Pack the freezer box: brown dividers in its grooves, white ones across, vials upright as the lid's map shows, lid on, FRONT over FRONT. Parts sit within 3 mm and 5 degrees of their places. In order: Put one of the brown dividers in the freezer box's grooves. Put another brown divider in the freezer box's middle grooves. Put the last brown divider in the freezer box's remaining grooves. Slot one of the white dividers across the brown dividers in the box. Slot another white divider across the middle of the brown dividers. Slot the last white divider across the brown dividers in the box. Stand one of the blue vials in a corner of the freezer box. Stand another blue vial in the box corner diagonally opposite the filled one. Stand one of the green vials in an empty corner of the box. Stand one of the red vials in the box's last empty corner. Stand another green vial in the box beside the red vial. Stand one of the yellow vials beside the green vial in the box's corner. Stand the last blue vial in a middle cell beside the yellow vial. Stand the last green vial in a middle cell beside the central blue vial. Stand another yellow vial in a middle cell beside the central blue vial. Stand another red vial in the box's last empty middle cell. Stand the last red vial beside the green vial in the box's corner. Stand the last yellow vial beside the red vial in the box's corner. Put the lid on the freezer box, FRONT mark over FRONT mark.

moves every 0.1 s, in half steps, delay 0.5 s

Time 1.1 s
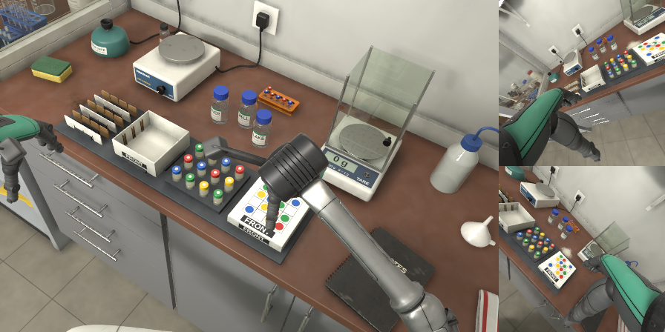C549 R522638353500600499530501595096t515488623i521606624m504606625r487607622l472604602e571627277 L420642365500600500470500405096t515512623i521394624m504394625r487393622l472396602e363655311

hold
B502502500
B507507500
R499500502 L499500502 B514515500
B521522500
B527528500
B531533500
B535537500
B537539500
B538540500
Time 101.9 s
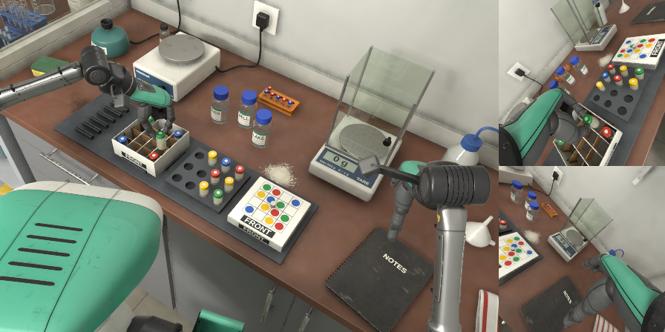C549 R574645358500600500529500596096t515488623i521606624m504606625r487607622l472604602e571662282 L460678428503600494412500453006t515467624i515438625m507455563r490457556l478458551e362651387

L497544501
L500540500e492508498
L501530498
L501518498
L498512499
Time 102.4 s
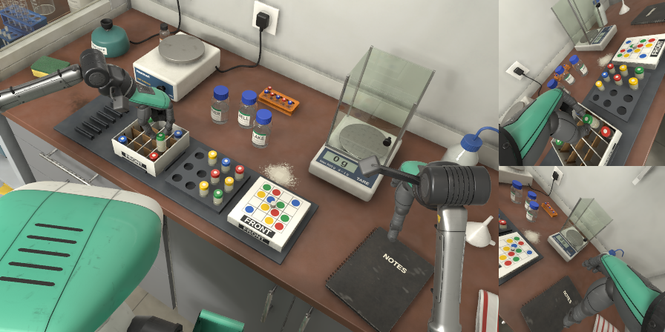C549 R574645358500600500529500596096t515488623i521606624m504606625r487607622l472604602e571662282 L460681428506600493412502453006t515467624i516439625m507455563r490457556l478458551e360654387

L500504500
hold
hold
Lt501494499i501506499
L500500500500498500500t500499500i500501500
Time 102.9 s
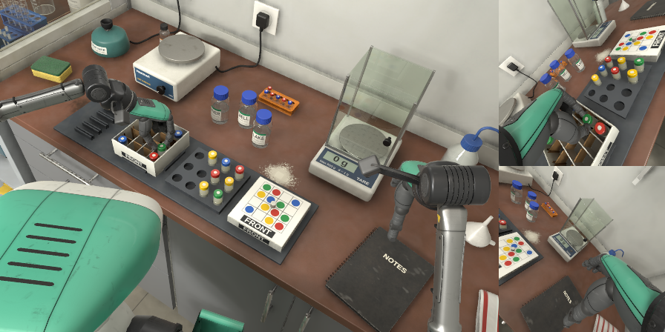C549 R574645358500600500529500596096t515488623i521606624m504606625r487607622l472604602e571662282 L460689428507599492412503453006t515467624i516439625m507455563r490457556l478458551e359656387

Lt500501500i500499500
L498502499502502501500t500502500i500499500
L498502499502500501500t500502500i500498500
L500500500500498500500t500503500i500497500
L498498503500496500500
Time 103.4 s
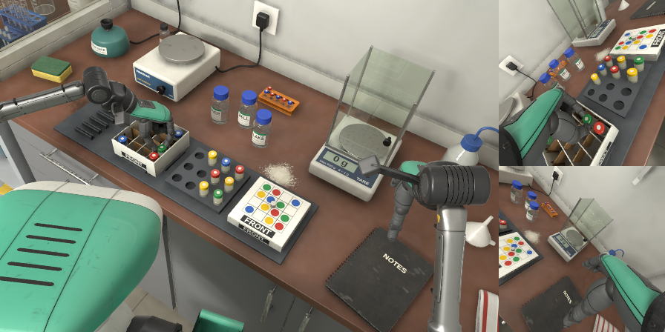C549 R574645358500600500529500596096t515488623i521606624m504606625r487607622l472604602e571662282 L460690428507599492412503453006t516468624i516438626m507455563r490457556l478458551e359656387

L497494505t500503500
L498484503500498500500t500501500m500500501
L504474500m500501505r500502504l500501501
L529472494502498501500m500502507r500501504l501502505
L559476490504496505500m499501507r500503505l500501504
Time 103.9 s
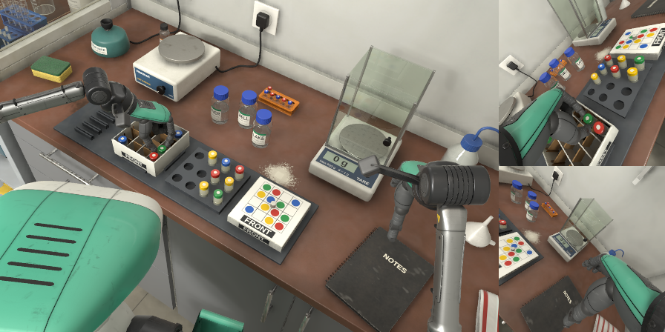C549 R574645358500600500529500596096t515488623i521606624m504606625r487607622l472604602e571662282 L460690428507600493412503452010t515470624i516435626m507455563r490457556l478458551e359656387

L589486486506496506500m499500505r500501506l500501503e576464520
L607494483506494506500i499500500m499500504l501502503e592464520
L609502482506494506500m500500502l501501503e597470516
L601506484506496506500m500500502r500500502e595476511
L573518489507496504500l500500501
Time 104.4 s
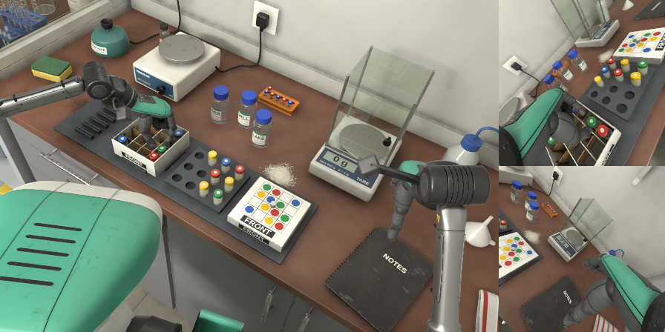C549 R574645358500600500529500596096t515488623i521606624m504606625r487607622l472604602e571662282 L463685428506600494413502450012t515472624i516434626m507457568r490459560l478460554e364653389

L541526493l500500501
L515526497l500500501
L503520499
L500512500
hold
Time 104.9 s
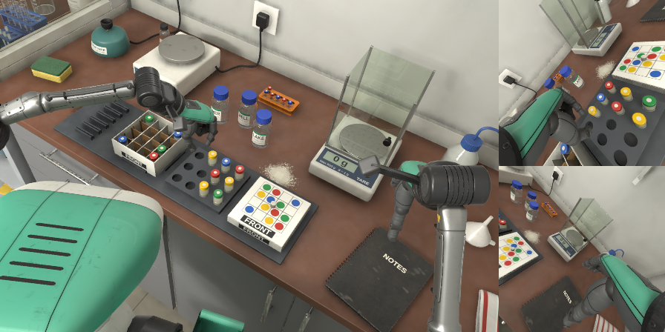C549 R574645358500600500529500596096t515488623i521606624m504606625r487607622l472604602e571662282 L489685425500600498415499447012t515472624i515433626m506457573r490460566l479461558e387646393

hold
hold
hold
L498500499500498500500t500495500i501507500
L498500499502496501500
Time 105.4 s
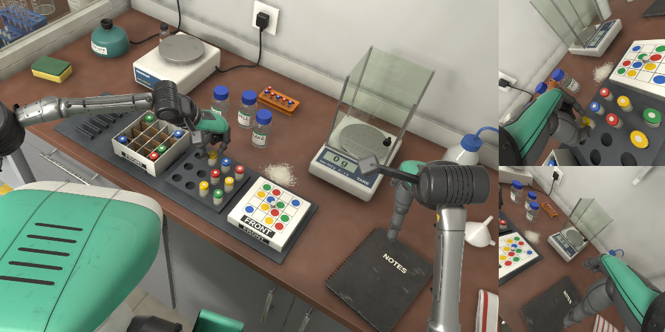C549 R574645358500600500529500596096t515488623i521606624m504606625r487607622l472604602e571662282 L493691424500600500416500446012t515472624i515433626m506457574r490460566l479461559e389647393

L498500499502496501500t500495500i501508499
L500498500500496500500t500498499
L500492500t500493498i501508497m500500499r500500498l500499499
L500480500t501489496i502512496m500500497r500500497l501500497
L498452499t501488497r500500497l501499497
L492432502i501511497m500500497r500500497e501476489
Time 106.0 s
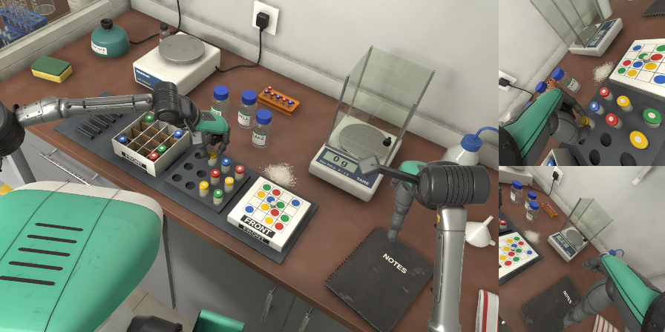C549 R574645358500600500529500596096t515488623i521606624m504606625r487607622l472604602e571662282 L492691424500600500417500445008t515470625i516437626m506457574r490460566l479461559e389647393

L464430514m500500497r500500497l501499498e480474486
L434444527501500503500t501488497m500500497r500500497l500500498e458488490
L410466541502500504500i502512496m500500497r500500497l500500498e438504492
L401488545503500502500m500500497r500500497l500500498e430518494
L395498546503498502500m500500497l500499498e427520491
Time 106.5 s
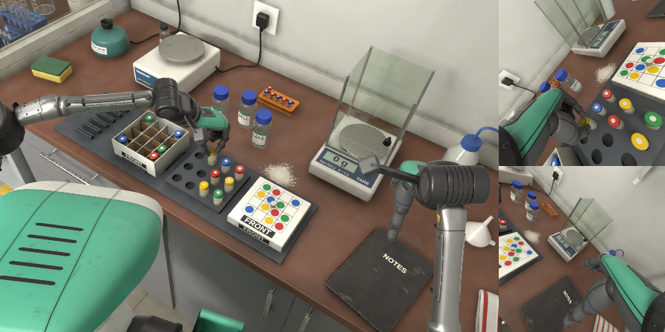C549 R574645358500600500529500596096t515488623i521606624m504606625r487607622l472604602e571662282 L492686424500600500418500443006t515469624i516440626m506457572r490460564l479461557e389645393

L395500546502498504500m500500497r500499498l500499498e430518485
L398500546502500504500e437520485
L404500544503500502500m500499498l500499499e446518485
L421504533503498502500r499499499
L445506524
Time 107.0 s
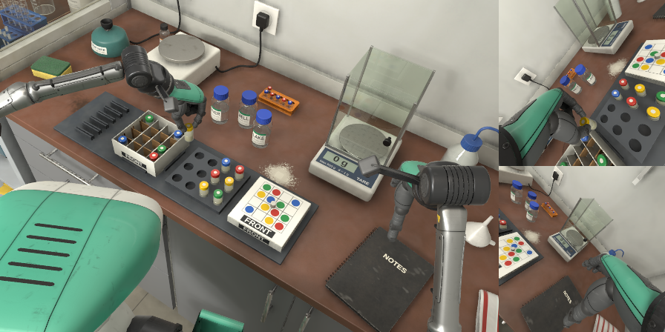C549 R574645358500600500529500596096t515488623i521606624m504606625r487607622l472604602e571662282 L475674432499600502418500443006t515469624i516440626m506456567r490460559l479460553e377644390

L470512513501500503500
L486512508m500500499r500499499
L496508502
L500504500
hold
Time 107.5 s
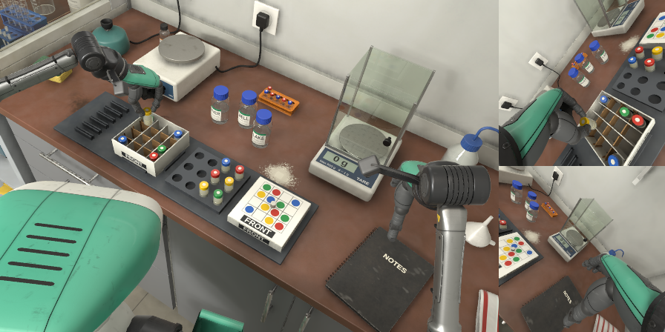C549 R574645358500600500529500596096t515488623i521606624m504606625r487607622l472604602e571662282 L450675443497600505418501442006t515469624i516440626m506455564r490459557l478458551e361649386

hold
hold
L501512498
L505526496
L502540497499500502500
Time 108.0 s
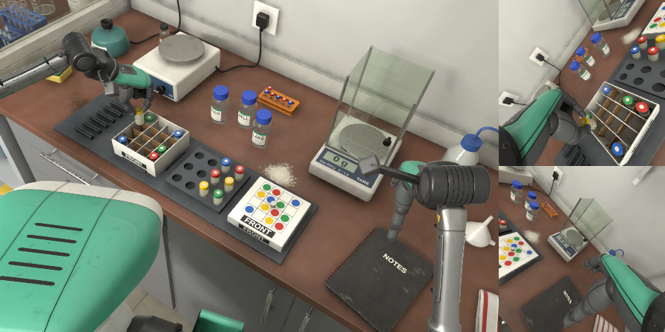C549 R574645358500600500529500596096t515488623i521606624m504606625r487607622l472604602e571662282 L446678445496600505418500442007t515469624i516440626m506455563r490458556l478458551e359651385

L501546498
L500542500
L500532500
L499518502
L498510499
hold
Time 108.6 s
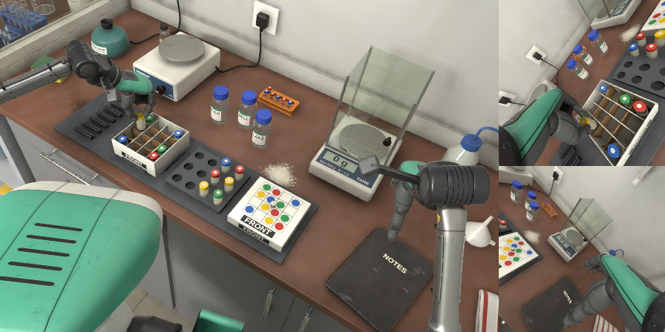C549 R574645358500600500529500596096t515488623i521606624m504606625r487607622l472604602e571662282 L446682445495600505418499442007t515469624i516440626m506455563r490458556l478458551e358652386

L500500500
hold
L500500500
hold
hold
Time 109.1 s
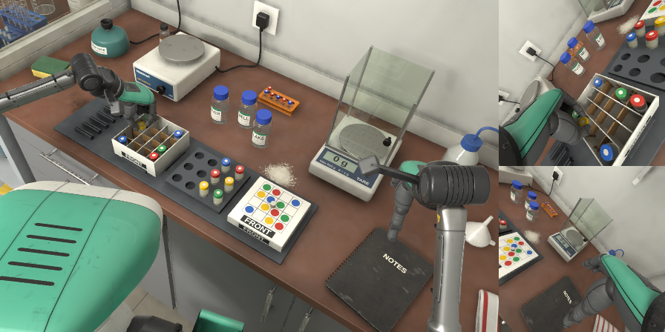C549 R574645358500600500529500596096t515488623i521606624m504606625r487607622l472604602e571662282 L446690445495600505418499442007t515469624i516440626m506455563r490458556l478458551e357655386

L500498500
hold
hold
hold
L498500499500498500500t501494498i501506498
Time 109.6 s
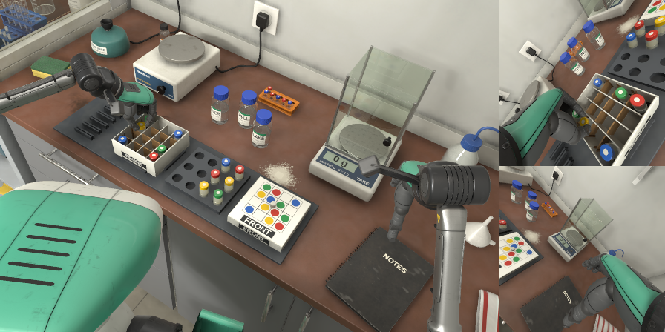C549 R574645358500600500529500596096t515488623i521606624m504606625r487607622l472604602e571662282 L446690445495600505418499442007t515469624i516440626m506455563r490458556l478458551e357655386

Lt499500500i500501500
L500502500t500501500i500499500
L501502498500502500500t500501500i500499500
L501502498500500500500t501502500i500498500
L500498500501498498500t500503500i499497500e498494496
L501496498501496498500t500503500i499496500
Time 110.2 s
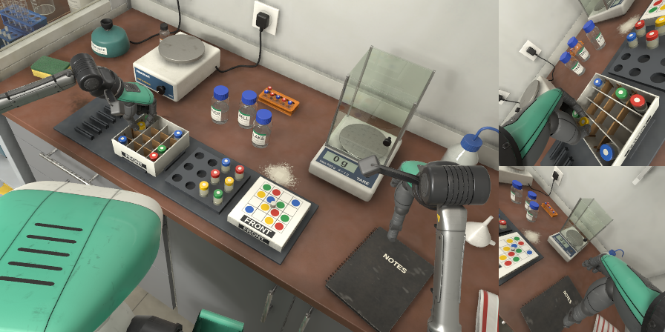C549 R574645358500600500529500596096t515488623i521606624m504606625r487607622l472604602e571662282 L446690445495600505419499442007t515470624i516439626m506455563r490458556l478458551e357655386

L503492495500496500500t500501500i500496500m500500501r500500501
L502484497m500500502r500502503l500500502
L506474497t500499500m500501507r500502506l500501503
L529474486m500500507r500500504l501503504
L557478473498502499500m500502505r500500503l501502505
